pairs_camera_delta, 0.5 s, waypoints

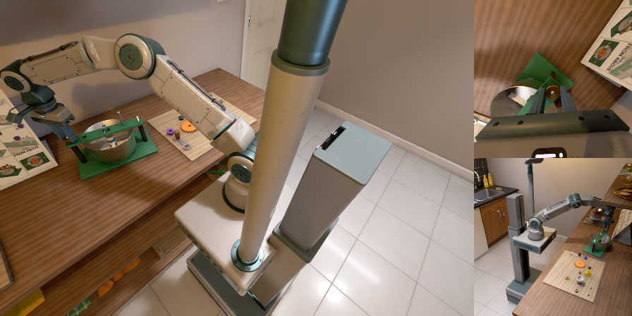R -597 -74 745, -6 67 74, -98 -18 8, 28. Base. Camera 678, 6 -67 -74

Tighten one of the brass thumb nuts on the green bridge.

position x=-1 y=+0 z=+0 rotation rx=-3.9 ry=+42.8 rz=+47.8 grip=-28 | base forward=+0 left=+0 turn_left=+0.0
